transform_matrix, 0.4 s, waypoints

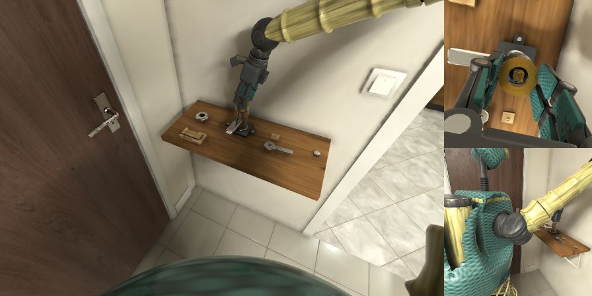R 784 -135 156, 13 19 -97, 81 -59 -1, 46. Base. Head -4 47. Camera 130 -7 587, 68 -5 -73, -7 -100 0
matrix: 0.573 0.810 0.127 0.784 0.788 -0.587 0.185 -0.135 0.224 -0.006 -0.974 0.156; gripper: 0.046
base: 0.000 0.000 0.000
head: -0.071 0.819

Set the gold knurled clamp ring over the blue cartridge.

matrix: 0.574 0.809 0.128 0.783 0.787 -0.588 0.185 -0.134 0.224 -0.005 -0.974 0.151; gripper: 0.037
head: -0.072 0.818
